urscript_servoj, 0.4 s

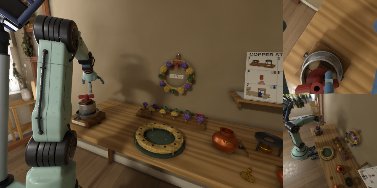R joints -29 -7 105 -8 37 123, 467 230 233, 50 27 -82, 5 -96 -28, 142, tips 0 -82 146, 71 41 146, -68 36 148. Torso joints 101. Base. Camera -291 -394 456, 91 29 -28, 32 -95 3
servoj([-0.5003, -0.1229, 1.8254, -0.1474, 0.6400, 2.1495])
rq_move(0)
set_thumb([0.000, -0.082, 0.146])
set_index([0.071, 0.041, 0.146])
set_middle([-0.068, 0.036, 0.148])
set_torso([0.101])
set_base([0.000, 0.000, 0.0000])

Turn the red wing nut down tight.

servoj([-0.5477, -0.2458, 1.9706, -0.2132, 0.6273, 2.2341])
set_middle([-0.070, 0.042, 0.147])
